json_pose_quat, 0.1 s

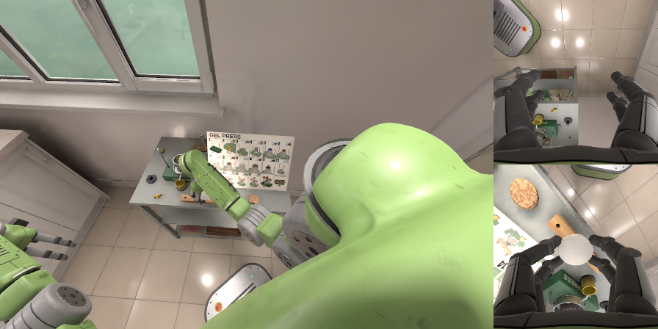R 506 -122 103, 0 0 -100, -16 99 0, 40, tips 19 -28 146, 18 28 146, -18 28 146, -18 -28 146. L 558 375 257, 0 0 -100, 69 73 0, 107, tips 18 62 147, 18 -61 147, -18 -62 147, -18 62 146. Base. Camera 93 -42 851, 47 -36 -80, -61 -79 0
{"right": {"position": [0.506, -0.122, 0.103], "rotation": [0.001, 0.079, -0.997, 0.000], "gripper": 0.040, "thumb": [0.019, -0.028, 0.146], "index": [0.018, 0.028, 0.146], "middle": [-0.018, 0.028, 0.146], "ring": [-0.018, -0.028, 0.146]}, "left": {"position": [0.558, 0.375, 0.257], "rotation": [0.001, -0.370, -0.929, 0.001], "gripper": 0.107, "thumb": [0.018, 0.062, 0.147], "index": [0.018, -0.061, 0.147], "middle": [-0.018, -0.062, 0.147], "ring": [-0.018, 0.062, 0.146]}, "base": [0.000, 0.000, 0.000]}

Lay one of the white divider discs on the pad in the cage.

{"right": {"rotation": [0.001, 0.079, -0.997, -0.001], "gripper": 0.025, "thumb": [0.018, -0.020, 0.144], "index": [0.018, 0.017, 0.143], "middle": [-0.018, 0.017, 0.143], "ring": [-0.018, -0.017, 0.143]}, "left": {"gripper": 0.108, "thumb": [0.018, 0.063, 0.147], "index": [0.018, -0.062, 0.147]}, "base": [0.031, 0.045, -0.074]}
